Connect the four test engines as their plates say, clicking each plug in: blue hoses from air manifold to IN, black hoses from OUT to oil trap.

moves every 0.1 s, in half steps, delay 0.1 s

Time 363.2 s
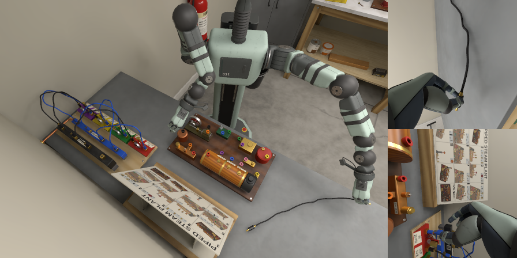C559 R468700372445583506475491404014t512521605i513558605m506536562r492534556e487605427 L667733295551577463560499580000t515470604i513453605m506463553r492464547e636655387

Lt500489496i502511496
hold
L497498503t500489496
hold
hold
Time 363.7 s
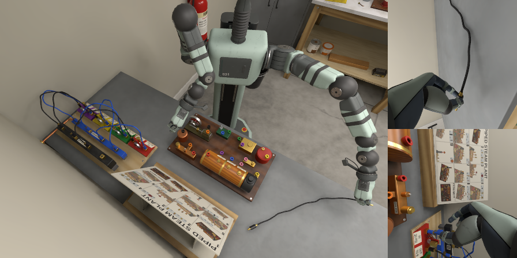C559 R468700372445583506475491404014t512521605i513558605m506536562r492534556e487605427 L668732295551577462561499579001t515471604i513452606m506463553r492464547e637657387

L491502502500496503500
L483508499502490506500
L475518495506484510500
L468524493507478515500
L465528493507476515500
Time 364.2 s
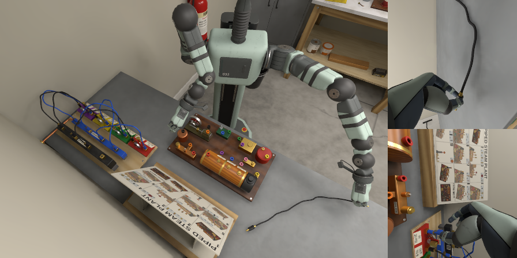C559 R468700372445583506475491404014t512521605i513558605m506536562r492534556e487605427 L665736294549581469554500584001t514471604i513452606m506463553r492464547e635658385

L468528493507478515500
L479526497505484512500
L487524500504488507500
L494516502
L497508503501496502500
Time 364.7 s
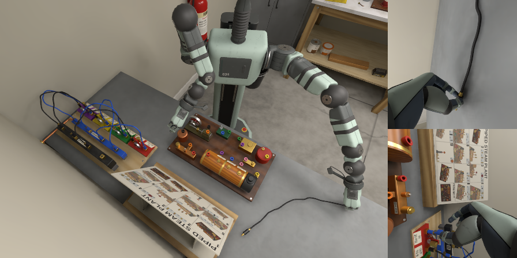C559 R468700372445583506475491404014t512521605i513558605m506536562r492534556e487605427 L659744293544587481540500592001t514471604i513452606m506463553r492464547e630664382

hold
L498502504t501486495i502514495
Lt502483494i503516493
Lt503481493i504519492
Lt503485495i503515494
